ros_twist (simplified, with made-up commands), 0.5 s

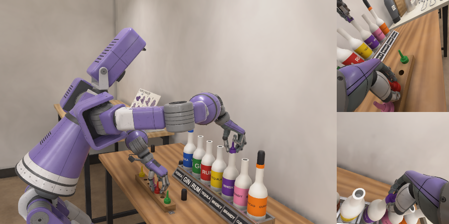R 588 -298 271, 0 0 -100, 95 -30 0, 21, tips 15 26 124, 23 63 126, 6 63 125, -10 43 56. L 333 -96 43, 0 0 -100, -72 70 0, 25, tips 15 -24 125, 24 -65 126, 6 -64 126, -10 -40 66. Base. Camera -204 -1298 703, 43 88 -22, 90 -43 2

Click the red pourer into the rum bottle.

right_twist: {linear: {x: 0.000, y: 0.000, z: -0.023}, angular: {x: 0.00, y: 0.00, z: 0.00}}
right_gripper: {position: 0.006}
right_thumb: {thumb_x: 0.002, thumb_y: 0.009, thumb_z: -0.006}
right_index: {index_x: 0.001, index_y: -0.003, index_z: -0.002}
right_middle: {middle_x: 0.001, middle_y: -0.002, middle_z: -0.001}
right_ring: {ring_x: 0.000, ring_y: 0.000, ring_z: 0.000}
left_twist: {linear: {x: -0.001, y: 0.000, z: 0.000}, angular: {x: 0.00, y: 0.00, z: 0.00}}
left_gripper: {position: 0.007}
left_thumb: {thumb_x: 0.007, thumb_y: -0.051, thumb_z: -0.018}
left_index: {index_x: -0.003, index_y: 0.023, index_z: -0.008}
left_middle: {middle_x: -0.002, middle_y: 0.022, middle_z: -0.012}
left_ring: {ring_x: 0.000, ring_y: 0.001, ring_z: -0.005}
cmd_vel: {linear: {x: 0.000, y: 0.000}, angular: {z: 0.000}}
